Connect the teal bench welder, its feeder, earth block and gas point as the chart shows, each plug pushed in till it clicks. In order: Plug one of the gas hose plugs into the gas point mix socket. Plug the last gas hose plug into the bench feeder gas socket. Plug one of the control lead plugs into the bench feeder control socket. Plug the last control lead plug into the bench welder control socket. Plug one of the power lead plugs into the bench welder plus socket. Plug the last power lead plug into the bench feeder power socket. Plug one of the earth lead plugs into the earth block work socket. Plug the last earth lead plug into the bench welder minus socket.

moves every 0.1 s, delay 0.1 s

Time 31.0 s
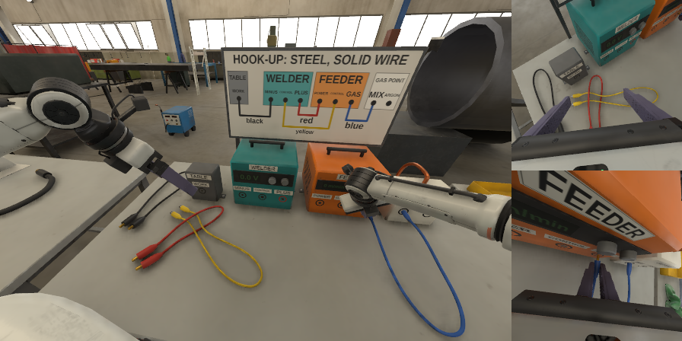C534 R599617352553578533584448487013e589539265 L444575344527588540583500444128e369541275 E526535

R498499486
R498499484
R499500490
hold
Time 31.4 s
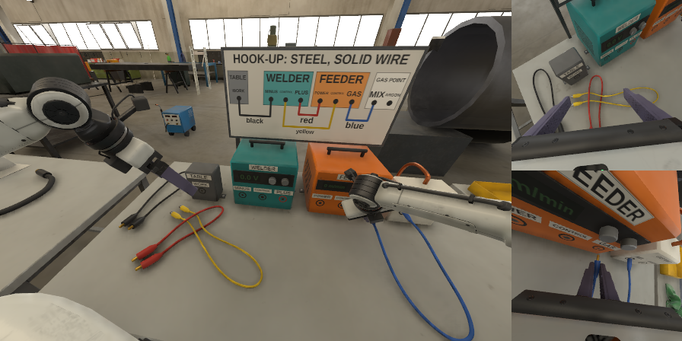C535 R598617347553577536584448487013e594537262 L444575344527588540583500444128e369541275 E526535

hold
hold
R501499507
R502499514
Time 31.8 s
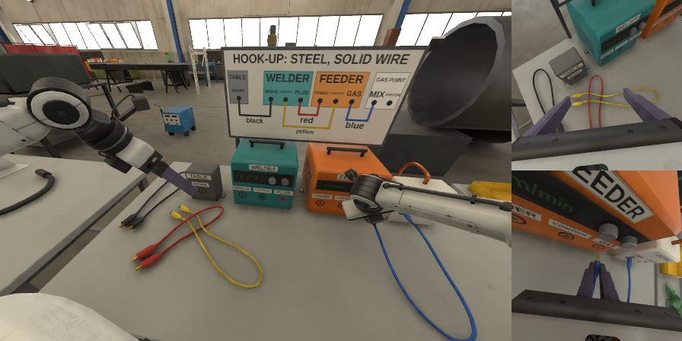C535 R598617347553577535584448487013e595537261 L444575344527588540583500444128e369541275 E526535

R501500513
R500500509
R501500508
R501500508
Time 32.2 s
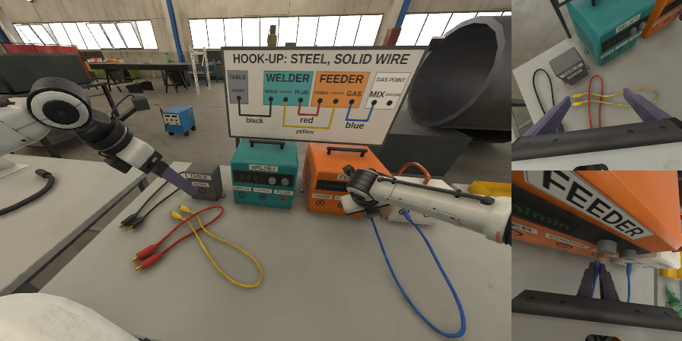C535 R599617352553577535584448487013e591539264 L444575344527588540583500444128e369541275 E526535

hold
hold
R500500500e504493497
R499499493e509490494
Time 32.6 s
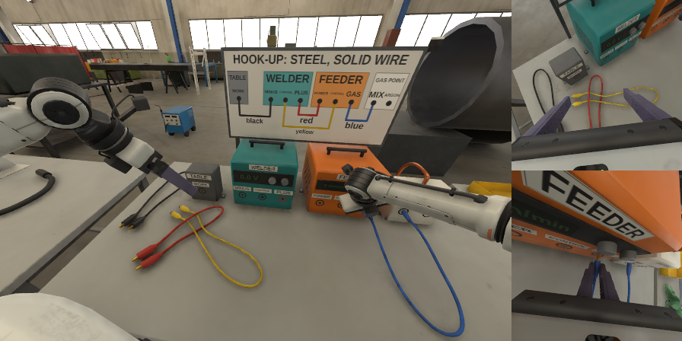C534 R599617353553578534584448487013e590540265 L444575344527588540583500444128e369541275 E526535

R498499485501499500500e513493492
R498500483
R499500490
hold
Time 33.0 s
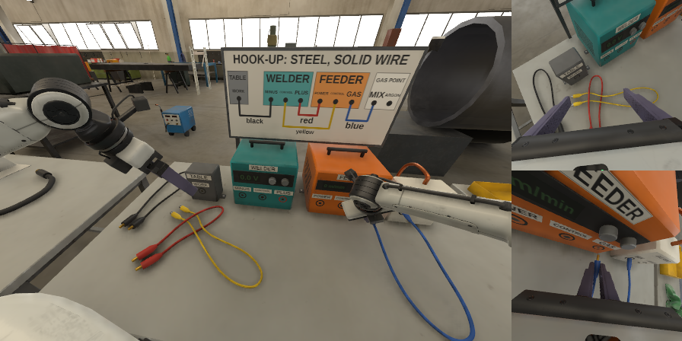C535 R598617347553577536585448487013e595536262 L444575344527588540583500444128e369541275 E526535

hold
hold
hold
R501499506
R501499512499501500500
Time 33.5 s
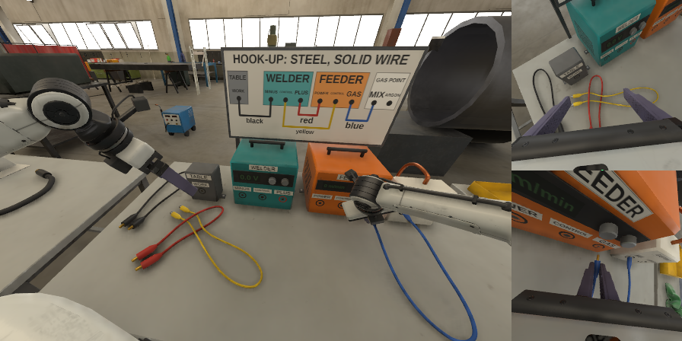C535 R598617347553577536584448487013e595536261 L444575344527588540583500444128e369541275 E526535

R501499512
R501499509
R501500507
R500500506
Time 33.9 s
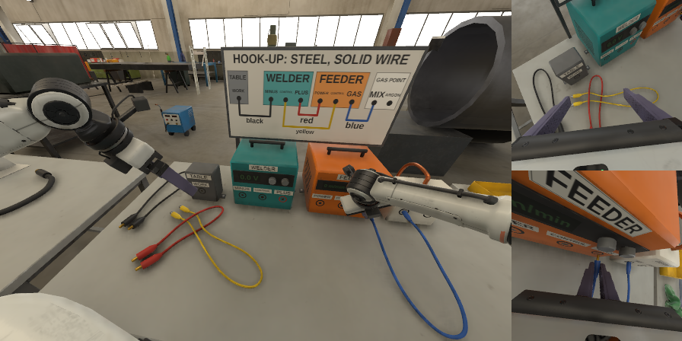C535 R599616351553577534584448487013e591538263 L444575344527588540583500444128e369541275 E526535

R500500506
R501499508
hold
hold
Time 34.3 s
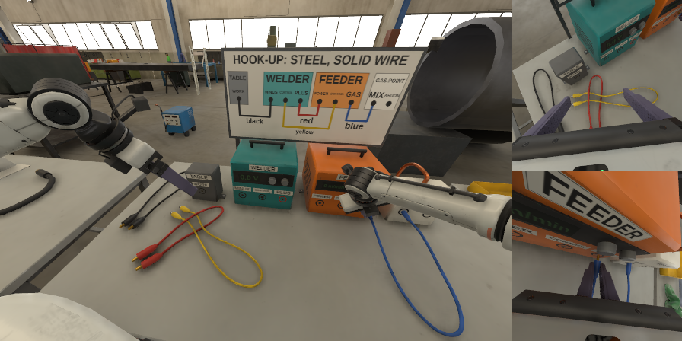C534 R599616353553578533584448487013e589539265 L444575344527588540583500444128e369541275 E526535

R500500500
R499499493
R498499486
R498499483
